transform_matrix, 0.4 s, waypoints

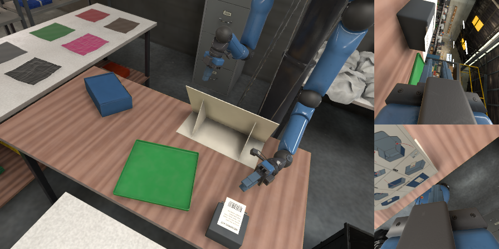R 405 -164 217, 26 0 -97, 2 -100 0, 0. L 609 351 115, 100 -2 -7, 7 0 100, 24. Base. Camera 1128 533 863, -49 -52 -70, -80 58 12
right matrix: 0.966 0.021 0.258 0.405 0.021 -1.000 0.003 -0.164 0.258 0.003 -0.966 0.217; gripper: 0.000
left matrix: 0.017 0.068 0.998 0.609 1.000 -0.002 -0.016 0.351 0.001 0.998 -0.068 0.115; gripper: 0.024
base: 0.000 0.000 0.000

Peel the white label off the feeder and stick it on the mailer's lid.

left matrix: 0.017 0.068 0.998 0.634 1.000 -0.002 -0.016 0.364 0.001 0.998 -0.068 0.080
